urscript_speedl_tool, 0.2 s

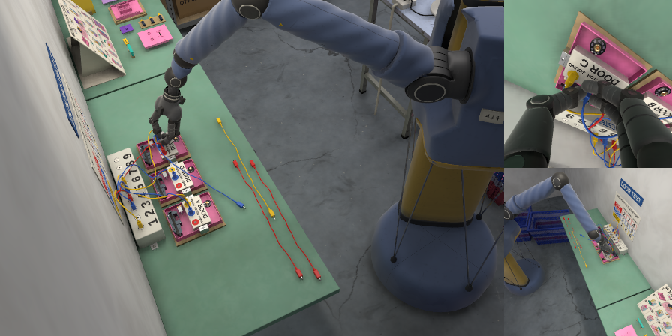R -442 1301 1213, -37 91 -21, 76 17 -62, 0, tips 0 -13 175, 15 -1 168, -15 12 177. Base. Camera 1375, -6 78 63, 100 8 0

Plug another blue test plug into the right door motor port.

speedl(in_tool([0.002, 0.002, 0.001, 0.00, 0.00, 0.00]), a=5)
rq_move(255)
set_thumb([0.000, 0.000, 0.000])
set_index([0.000, 0.000, 0.000])
set_middle([0.000, 0.000, 0.000])
set_base([0.000, 0.000, 0.00])
